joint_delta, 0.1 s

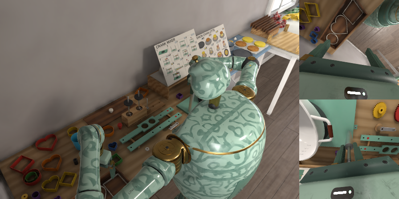R joints 99 73 -100 112 -122 101 170, 415 -376 1015, 0 0 -100, -29 96 0, 25. L joints 91 103 -69 137 -122 127 -70, 256 415 1118, -1 1 -100, -86 -50 0, 110. Torso joints 371. Base. Camera -271 621 1943, 56 -51 -65, -67 -74 0

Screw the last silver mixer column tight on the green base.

R500498500502500501502475 L500501499499500498499500 B500500500
